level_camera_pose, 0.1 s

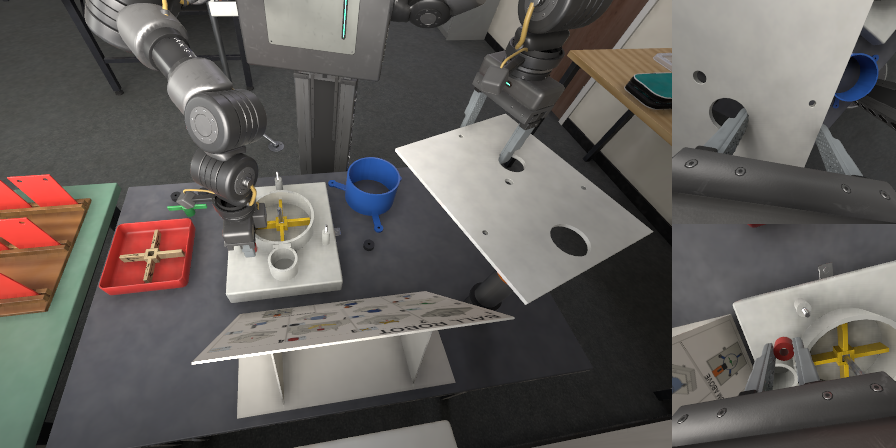R -150 545 331, 0 100 -1, -15 0 99, 24. L 274 331 427, 0 100 1, -45 -1 89, 82. Base. Camera 667, 4 81 58, 100 -5 0
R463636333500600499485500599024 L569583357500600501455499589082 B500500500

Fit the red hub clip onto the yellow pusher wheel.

R468631345500600500485500599000 L569582357500600499455501589072
